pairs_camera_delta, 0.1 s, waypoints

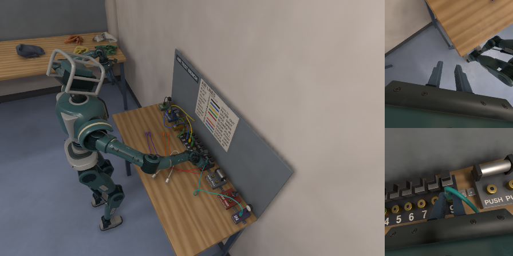R 88 232 1592, 53 30 80, 48 67 -57, 16. L -613 -375 1771, 15 76 64, -28 65 -71, 27. Base. Camera 1344, 13 -70 -70

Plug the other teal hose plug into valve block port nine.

R: position x=-1 y=+4 z=+3 rotation rx=-0.4 ry=-0.3 rz=+0.2 grip=-16 | L: position x=+1 y=+0 z=+0 rotation rx=-0.1 ry=-0.2 rz=-0.3 | base forward=+0 left=+0 turn_left=+0.0
